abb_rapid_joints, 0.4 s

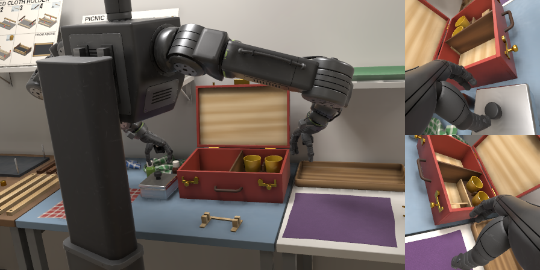R joints 49 69 -74 98 102 -41 -50, 459 -286 982, 0 0 -100, 47 88 0, 66, tips 13 0 104, 20 79 105, 5 78 106, -8 34 55, -18 33 50. L joints 14 71 -64 125 21 -33 35, 332 209 922, 0 0 -100, -78 63 0, 52, tips 12 -7 104, 20 -72 105, 5 -72 105, -8 -34 55, -18 -32 50. Torso joints 894. Base. Camera -725 -876 1468, 74 61 -29, 61 -78 -8
T_ROB_R: MoveAbsJ [48.7,69.3,-74.3,97.9,102.0,-40.7,-50.2], vmax, fine, tool0;
T_ROB_R: g_MoveTo 66.4;
T_ROB_R: Set_thumb [12.5,-0.4,104.3];
T_ROB_R: Set_index [20.1,78.8,105.3];
T_ROB_R: Set_middle [4.9,78.5,105.5];
T_ROB_R: Set_ring [-8.4,33.6,55.5];
T_ROB_R: Set_little [-17.9,32.9,50.0];
T_ROB_L: MoveAbsJ [13.9,70.8,-63.7,125.1,20.8,-32.7,34.8], vmax, fine, tool0;
T_ROB_L: g_MoveTo 52.3;
T_ROB_L: Set_thumb [12.4,-6.9,104.3];
T_ROB_L: Set_index [19.9,-71.6,105.1];
T_ROB_L: Set_middle [5.1,-71.9,105.4];
T_ROB_L: Set_ring [-8.4,-34.2,55.5];
T_ROB_L: Set_little [-18.0,-32.5,49.8];
Set_torso [894.1];
Set_base [0.0,0.0,0.0];

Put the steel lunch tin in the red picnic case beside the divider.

T_ROB_R: MoveAbsJ [48.7,69.3,-74.3,97.9,102.0,-40.7,-50.1], vmax, fine, tool0;
T_ROB_R: g_MoveTo 66.2;
T_ROB_R: Set_thumb [12.4,-0.3,104.3];
T_ROB_R: Set_index [20.2,79.3,105.4];
T_ROB_R: Set_middle [4.9,79.0,105.5];
T_ROB_R: Set_ring [-8.6,33.8,54.6];
T_ROB_R: Set_little [-17.6,32.8,50.0];
T_ROB_L: MoveAbsJ [12.6,72.3,-63.9,124.8,19.8,-30.4,34.7], vmax, fine, tool0;
T_ROB_L: g_MoveTo 52.0;
T_ROB_L: Set_thumb [12.4,-6.6,104.3];
T_ROB_L: Set_index [19.9,-71.0,105.1];
T_ROB_L: Set_middle [5.1,-71.6,104.9];
T_ROB_L: Set_ring [-8.5,-33.8,55.2];
T_ROB_L: Set_little [-17.8,-32.4,49.7];
Set_base [0.0,-0.3,0.0];
